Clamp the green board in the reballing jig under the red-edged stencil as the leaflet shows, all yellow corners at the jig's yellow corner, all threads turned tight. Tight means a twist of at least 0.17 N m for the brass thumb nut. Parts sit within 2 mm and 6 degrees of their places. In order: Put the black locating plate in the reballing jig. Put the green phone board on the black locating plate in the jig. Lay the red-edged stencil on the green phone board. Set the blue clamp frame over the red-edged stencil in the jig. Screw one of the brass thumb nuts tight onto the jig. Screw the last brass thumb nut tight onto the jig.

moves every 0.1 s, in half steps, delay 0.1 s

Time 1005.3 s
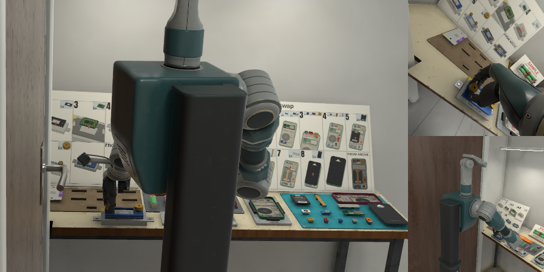C517 R451680664499600503454497589023t516529624i524568626m505564624r490543556l478542551e546637634

R498500494498390502500i500502499m500502499
R500498496498400502500m501501499
R500498498498412502500
R502498500498420502500m501498499
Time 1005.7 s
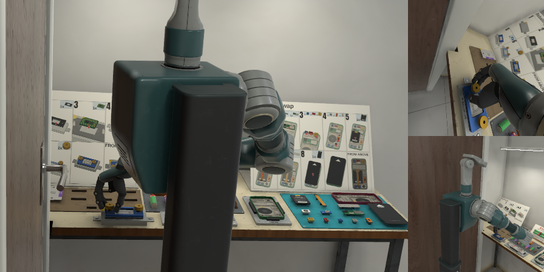C517 R450680663498600501406498534028t516526624i524570625m506568624r490543556l478542551e555623643

R500498500498424502500e491440538
R500498502500426502500m500497499
R500498502500426500500
R500500500498420500500m499497500
